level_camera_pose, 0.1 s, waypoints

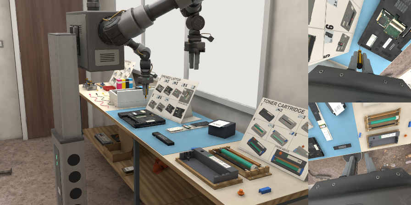R 195 216 1611, 0 100 0, 48 0 -88, 30. L -59 503 2320, 0 100 0, -75 0 -66, 14. Base. Camera 1457, 0 24 97, 100 0 0
R549554653500600500548500412030 L485626830500600500425500434014 B500500500

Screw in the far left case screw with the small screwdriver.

R549554653500600499547500412030 L485626830501600500425501434000 B500500499
